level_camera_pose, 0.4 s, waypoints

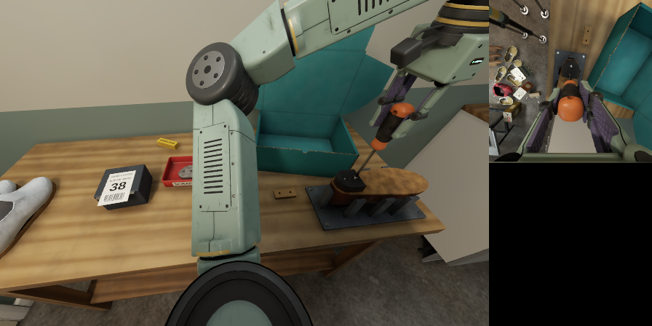R 286 191 292, 2 100 2, -26 -2 97, 31. Base. Head -4 46. Camera 498, 0 72 69, 100 0 0
R572548323502600502474498597031 B500500500 E500500

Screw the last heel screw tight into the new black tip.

R571547323502600503415500553022 E499499
